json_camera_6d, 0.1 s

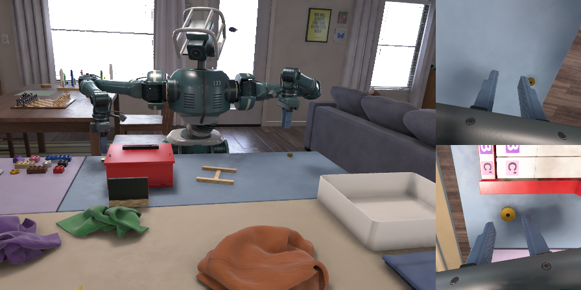R -476 16 1380, -4 95 30, 41 29 -87, 39. L 290 -87 1416, -4 96 29, -20 -29 94, 30. Base. Camera 507, 4 -95 -30
{"right": {"position": [-0.476, 0.016, 1.380], "rotation": [0.911, -0.091, 0.402, 0.411, 0.287, -0.865], "gripper": 0.039}, "left": {"position": [0.290, -0.087, 1.416], "rotation": [-0.978, 0.019, -0.206, -0.202, -0.291, 0.935], "gripper": 0.030}, "base": [0.000, 0.000, 0.000]}

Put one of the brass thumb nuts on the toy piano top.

{"right": {"position": [-0.476, 0.022, 1.382], "rotation": [0.911, -0.090, 0.402, 0.411, 0.287, -0.866], "gripper": 0.039}, "left": {"position": [0.291, -0.087, 1.416], "rotation": [-0.978, 0.019, -0.206, -0.202, -0.291, 0.935], "gripper": 0.030}, "base": [0.000, 0.000, 0.000]}
